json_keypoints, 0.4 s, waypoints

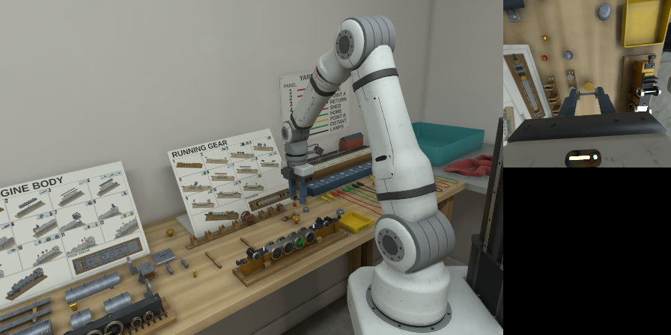R 278 -386 950, 0 0 -100, -62 78 0, 37. Base. Camera 289 590 1403, 13 -94 -33, -99 -11 -9
{"arm": {"points": [277.5, -385.9, 1070.0, 295.7, -408.6, 950.1, 260.1, -363.5, 949.9]}, "base": [0.0, 0.0, 0.000]}

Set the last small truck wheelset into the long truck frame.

{"arm": {"points": [216.1, -314.4, 1069.5, 230.3, -332.9, 949.4, 200.6, -295.9, 949.5]}}
